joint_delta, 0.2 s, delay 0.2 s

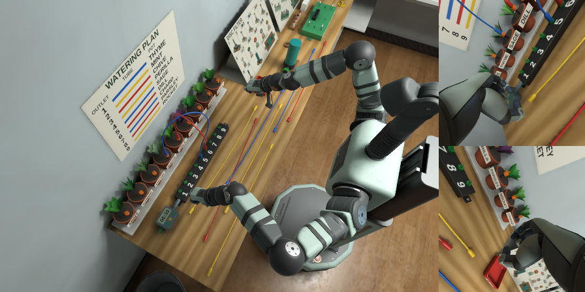R joints 155 -2 16 109 29 -9 -7, 544 -193 170, 0 -33 -94, 100 2 0, 11, tips 15 23 90, 14 56 92, 5 36 62, -9 34 55. L joints 135 55 44 105 54 11 -54, 548 343 110, 3 20 -98, -100 9 -1, 11, tips 15 -23 91, 14 -56 92, 6 -37 62, -8 -34 55. Torso joints 637. Base. Camera 333 600 1151, 21 -43 -88, -90 -43 -1

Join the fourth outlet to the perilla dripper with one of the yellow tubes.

R501500500501500500500501t500499500i500500500m499500500r500500499 L501501500501500501500501m500500500r500500500 B502507478
